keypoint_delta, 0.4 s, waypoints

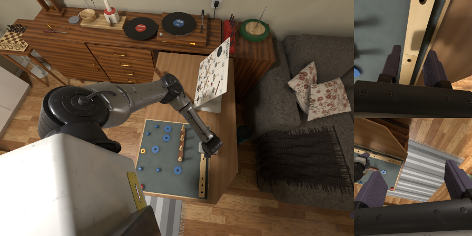R 455 394 -129, 0 100 0, 41 0 -91, 94. L 164 836 138, 0 100 -1, 99 0 -11, 39. Base. Head 66 68. Camera 907, 0 92 38, 100 0 0

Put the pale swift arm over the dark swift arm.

R500500500 L500548500499500501499499502 B500500500 E499500
